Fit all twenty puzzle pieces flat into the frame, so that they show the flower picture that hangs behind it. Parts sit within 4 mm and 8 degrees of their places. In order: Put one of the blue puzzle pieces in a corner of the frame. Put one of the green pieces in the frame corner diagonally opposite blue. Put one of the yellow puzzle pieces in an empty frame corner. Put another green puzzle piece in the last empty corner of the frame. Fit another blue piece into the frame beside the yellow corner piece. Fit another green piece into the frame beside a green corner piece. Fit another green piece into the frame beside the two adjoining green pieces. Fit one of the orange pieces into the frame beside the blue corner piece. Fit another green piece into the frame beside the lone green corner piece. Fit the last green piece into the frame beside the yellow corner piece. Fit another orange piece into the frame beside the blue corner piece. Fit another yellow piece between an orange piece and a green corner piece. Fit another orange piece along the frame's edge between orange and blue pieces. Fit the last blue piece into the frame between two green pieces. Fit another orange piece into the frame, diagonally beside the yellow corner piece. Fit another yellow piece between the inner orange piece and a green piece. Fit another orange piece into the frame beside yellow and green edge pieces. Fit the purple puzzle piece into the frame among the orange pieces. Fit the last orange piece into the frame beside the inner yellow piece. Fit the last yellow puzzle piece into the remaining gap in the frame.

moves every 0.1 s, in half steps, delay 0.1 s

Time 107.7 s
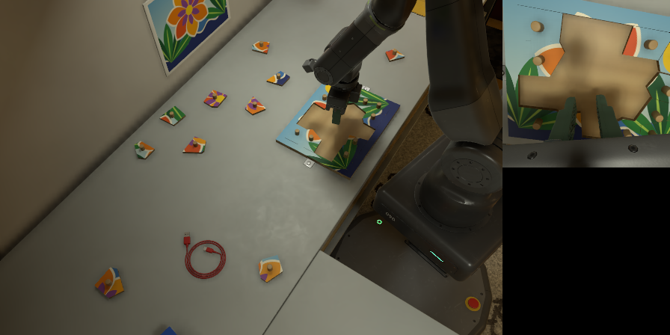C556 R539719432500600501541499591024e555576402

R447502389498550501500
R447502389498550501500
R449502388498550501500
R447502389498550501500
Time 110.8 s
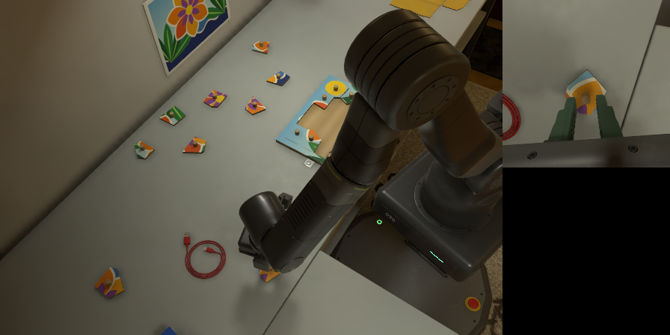C556 R493726338500600500594500465024e536585340

R503522500
R503514500
hold
hold
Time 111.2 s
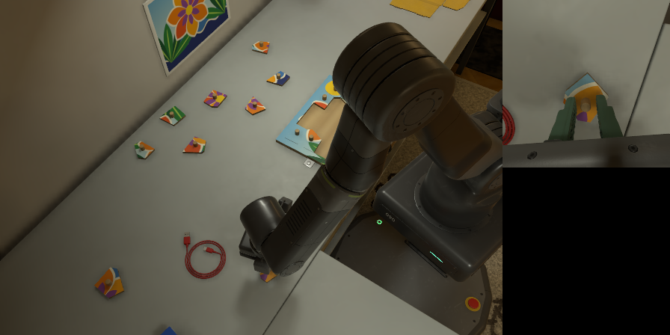C556 R493730338500600500594500465024e533588338

R501502502500500500476
hold
hold
hold
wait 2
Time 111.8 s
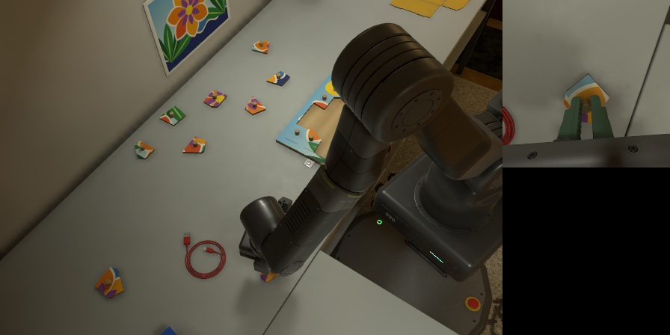C556 R493730338500600500594500465011e533588338

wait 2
R502490499
R503476500
R504462505500498500500
R505454514500494500500
R510454530500482500500
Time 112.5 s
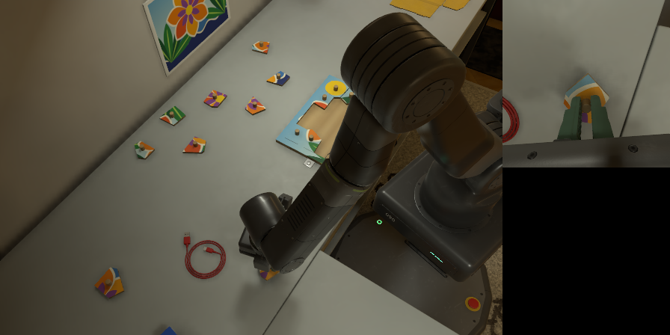C556 R494725338500600500594500466011e536585340

R515462549500470500500
R521478572500456500500
R528492592500444500500
R531500602502438499500
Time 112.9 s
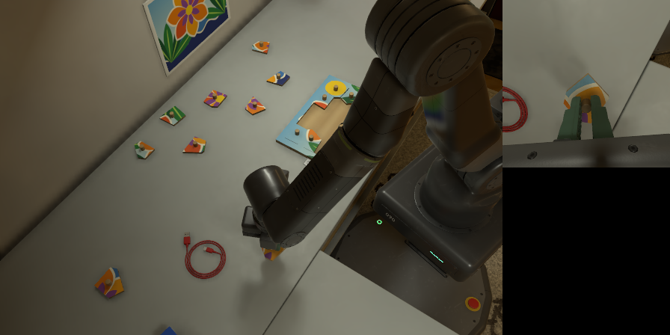C556 R496717348500600500599500486011e542579348

R532502607502434499500
R533502608502432499500
R533502608501432502500
R533502608501434502500
